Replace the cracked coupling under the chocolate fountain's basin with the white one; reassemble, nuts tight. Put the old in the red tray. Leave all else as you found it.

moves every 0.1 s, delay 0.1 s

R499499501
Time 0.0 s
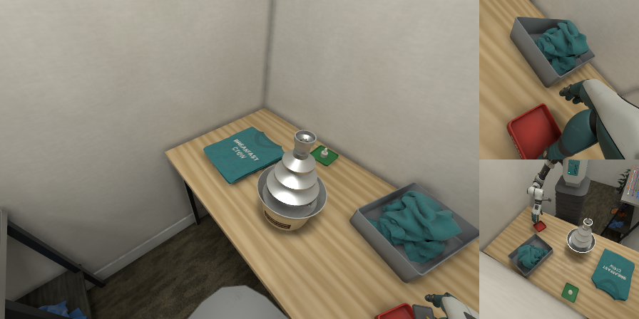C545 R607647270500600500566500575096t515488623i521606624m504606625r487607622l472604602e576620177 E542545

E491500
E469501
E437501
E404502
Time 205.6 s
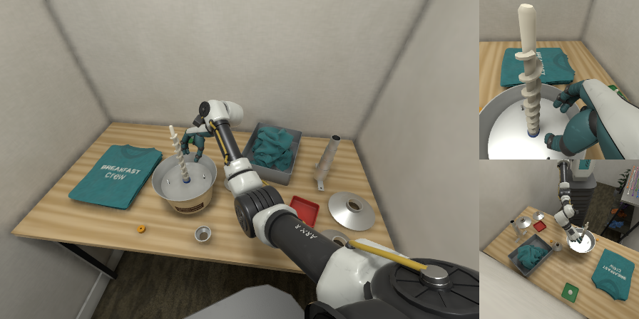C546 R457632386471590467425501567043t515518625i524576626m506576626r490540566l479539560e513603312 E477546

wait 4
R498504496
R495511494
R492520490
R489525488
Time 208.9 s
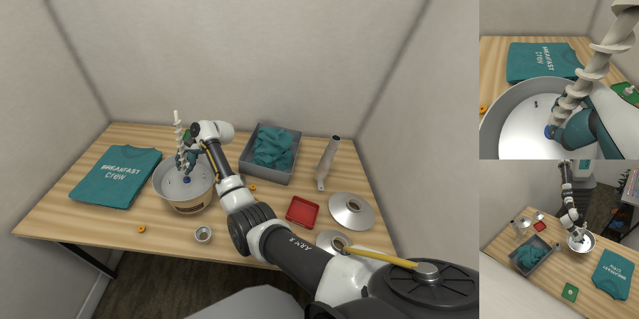C546 R450642378471590467425500567017t515532624i523564625m506564625r491540558l479540553e509608305 E477546

R500489499r499501499l500501499
hold
hold
R499498498r500502499l500501499
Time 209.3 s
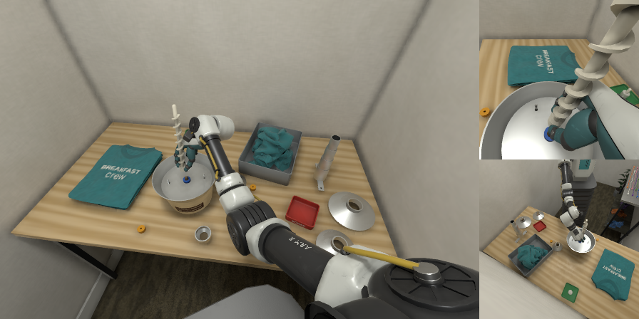C546 R451639379471590467425501567017t515532624i523564625m506564625r490541557l479541552e508608305 E477546

hold
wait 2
R506498499500503500500
R513497498501506500500
R525496497501510499500
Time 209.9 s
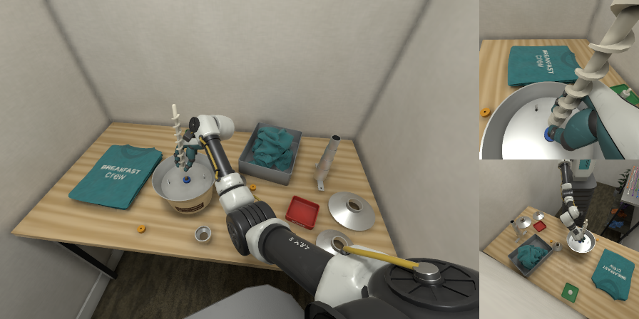C546 R451638378471590467426501568017t515532624i523564625m506564625r490543556l478542551e509608305 E477546

R534494497500514499500
R540493497500517499500
R542493496500518498500
R543494496500518498500
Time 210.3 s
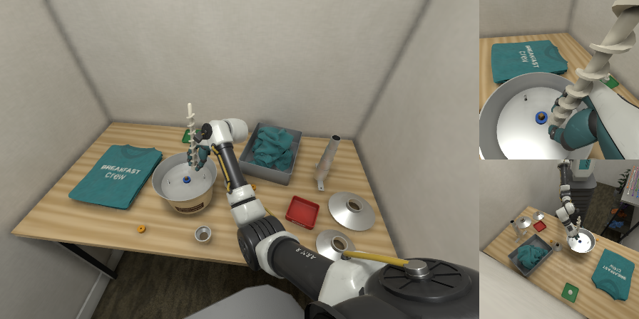C546 R466637378465590475442501582017t515532624i523564625m506564625r490543556l478542551e518618297 E477546

R542494496500518498500
R542495497500518498500
R541496497500519498500
R538501497500519498500
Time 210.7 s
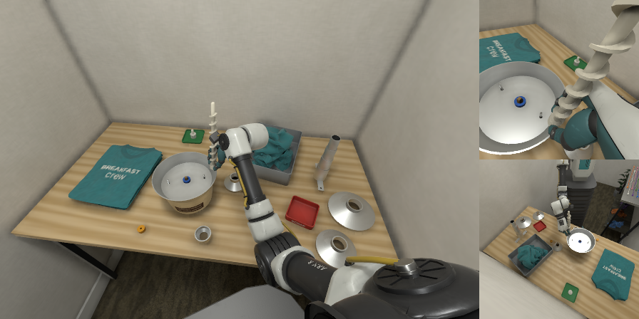C546 R481635378463591483462502593017t515532624i523564625m506564625r490543556l478542551e526623293 E477546

R535507497500519498500
R531513497500519498500
R528517497500520498500
R527519497500520498500
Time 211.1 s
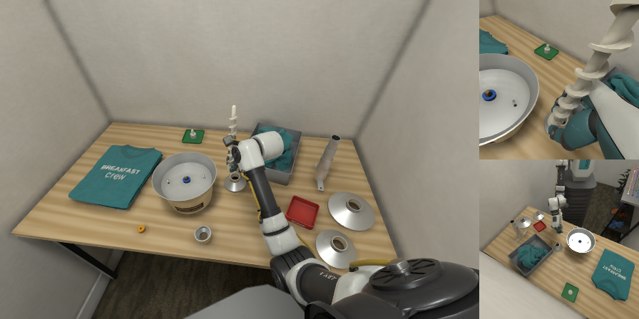C546 R495638377462592493489502599017t515532624i523564625m506564625r490543556l478542551e534628286 E477546

R527519497500520498500
R527519497501520498500
R526520498501520498500
R524520499500520498500
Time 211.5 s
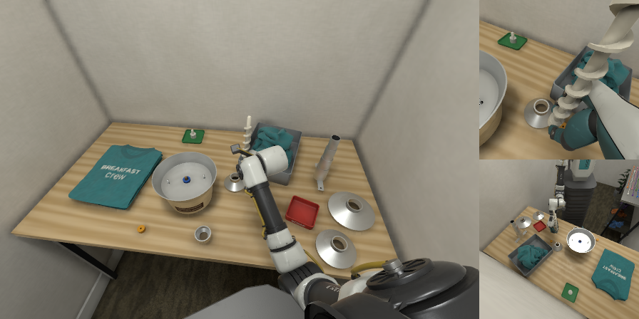C546 R507646377463593504517502599017t515532624i523564625m506564625r490543556l478542551e538631278 E477546

R522520501500520498500
R520519503500520498500
R518519504500520498500t501516495m500492496
R517518505500520498500
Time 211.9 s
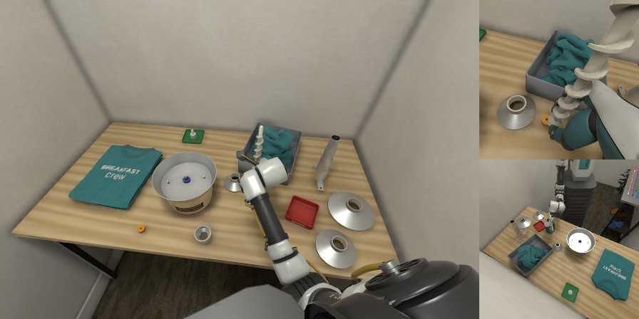C546 R517655378468594514544501590017t515532624i523564625m506564625r490543556l478542551e539632274 E477546

R516518505500520498500
R516518505501521498500
R516518505501520498500
R516519505500520499500
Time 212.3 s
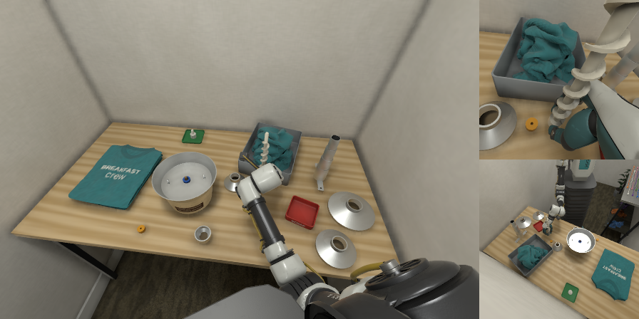C546 R524663381475594523567500574017t514531624i523564625m506564624r490543556l478542551e537632274 E477546

R517518505500520499500
R516517505500520498500
R514516504500518498500
R511512503500514499500
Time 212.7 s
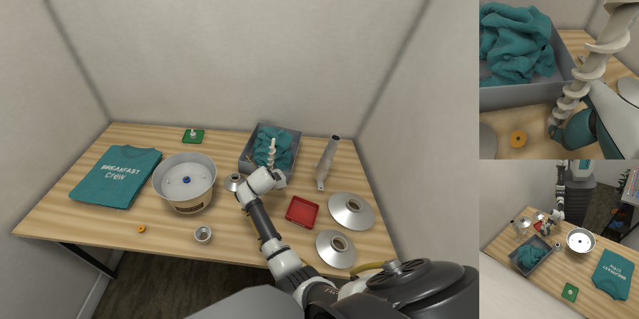C546 R532672384485595529587498550017t514531624i523564625m506564624r490543556l478542551e535630279 E477546

R508507502501509499500
R503502501501505500500
hold
hold
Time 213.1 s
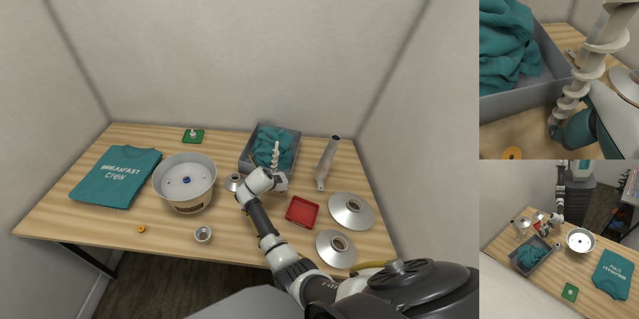C546 R535675385489594531592498539017t514531624i523564625m506564624r490543556l478542551e534630281 E477546

R500508499501500501500
R501517499501500502500
R501519498501500502500
R500513499t502512496i499493498m500494498
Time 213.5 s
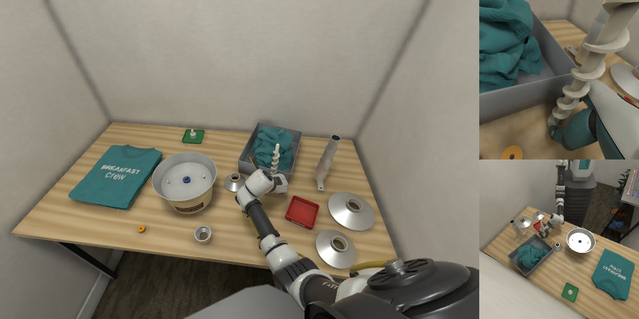C546 R535679385488594532592499539017t514531624i523564625m506564624r490543556l478542551e535630281 E477546

R499506499t501504499i500498499m500498499
R499501499t500499500i500501500m500501500
Rt500498500i500504500m500504501
Rt500496500i500505500m500506501
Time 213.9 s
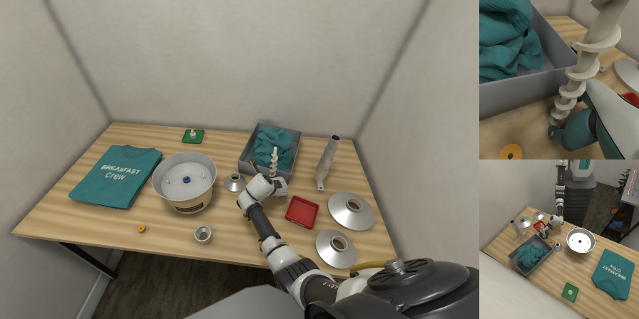C546 R535682385487594533592499539020t515529624i524565625m506564624r490543556l478542551e535630281 E477546

Rt500492500i500508500m500510501r500500503l500498504
Rt500492500i500505500m500512502r500499504l500499503
Rt500495500m500512502r500498507l501498506
Rm500510502r500499504l500500503
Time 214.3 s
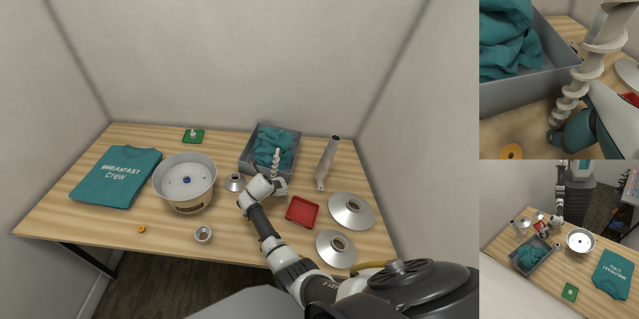C546 R535682385487594533592499539033t514523624i523572625m506569623r490542558l478540553e535630281 E477546

Rm500509502r500501503l500500503
Rm500507502r500500502l500500502
Rm500506503
Rm500505503
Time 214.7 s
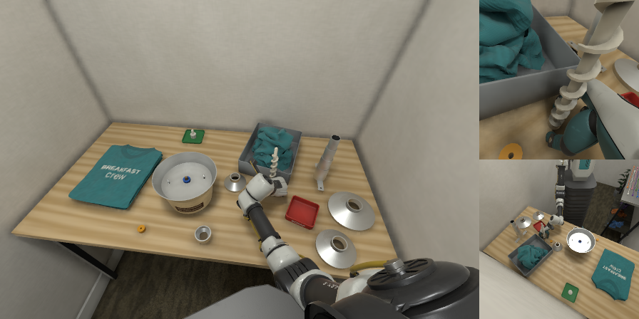C546 R535682385487594533592499539038t514521624i523572625m506575624r490542563l478540557e535630281 E477546

Rr500500502l501500501
Rr500500502
Rm500504502r500499501
Rr500499501l500499501
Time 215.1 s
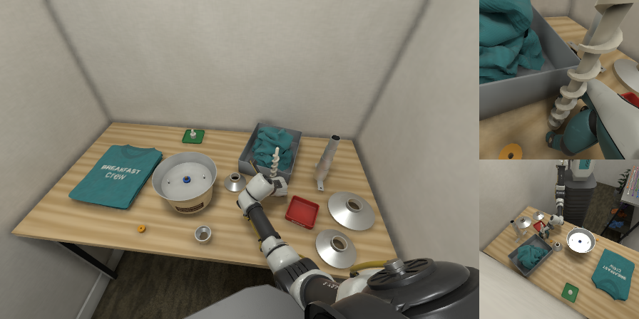C546 R535682385487594533592499539038t514521624i523572625m506575625r490541566l479540559e535630281 E477546

hold
Rm500503502
hold
hold
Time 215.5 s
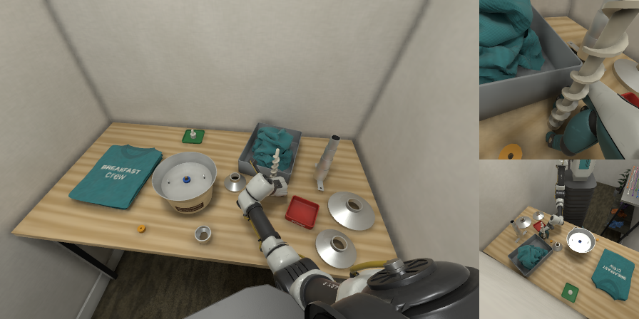C546 R535682385487594533592499539038t514521624i523572625m506574625r490540566l479539560e535630281 E477546

Rm500503502
hold
hold
R499499497
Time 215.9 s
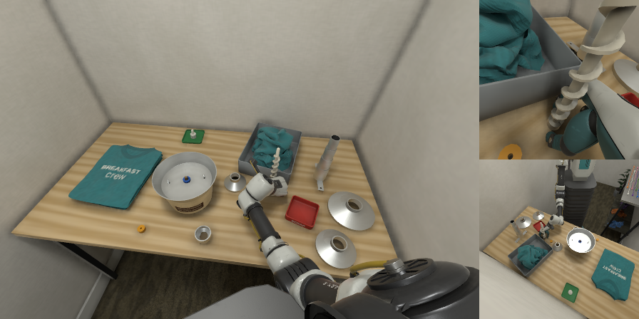C546 R535682385488594533592498539037t514521624i523572625m506574626r490540566l479539560e535630281 E477546

R500494496
R501486494m500502501
R502478492m500499499
R502473490m500496498
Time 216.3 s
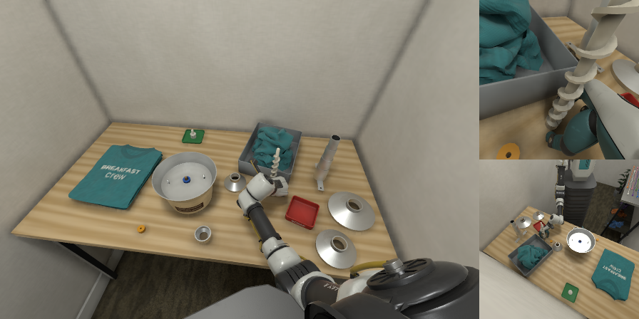C546 R536680384487594532592499539039t514521624i523572625m506577627r490540566l479539560e536630279 E477546

R503471489
R503471490
R503473489500500501500
R503478487499502503500
